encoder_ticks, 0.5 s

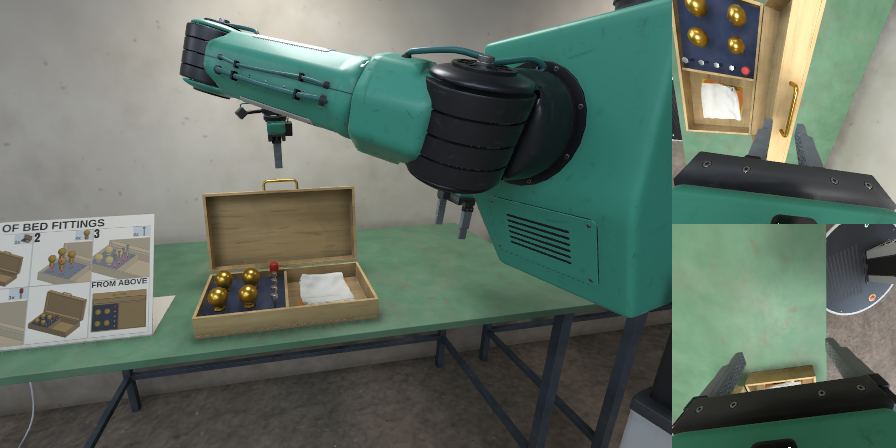R joints 97 35 -109 123 85 -69 11, 454 -90 210, 4 10 -99, -97 22 -2, 110. L joints 109 34 -110 67 105 -79 -73, 767 286 374, 17 -4 -98, 96 -22 17, 31. Torso joints 721. Base. Camera -212 520 494, 88 -37 -30, -39 -92 -2
3155,2449,813,3453,3010,1261,2175,110,3289,2439,800,2806,3243,1154,1215,31,721,0,0,2048

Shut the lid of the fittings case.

3158,2477,810,3472,3010,1257,2167,110,3277,2419,806,2767,3241,1154,1198,31,721,0,0,2048
